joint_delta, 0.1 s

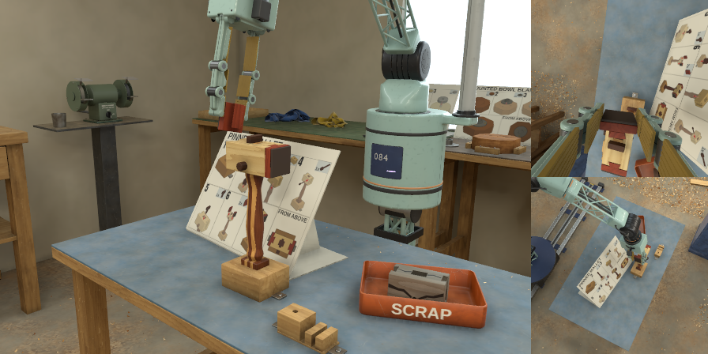R joints -8 44 74 -2 50 -81, 1014 122 369, 21 0 -98, -98 0 -21, 55. Torso joints 165. Base. Camera 1706 853 463, -72 -66 -23, -68 74 0

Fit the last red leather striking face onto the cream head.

R500501501501499499490 B500500500
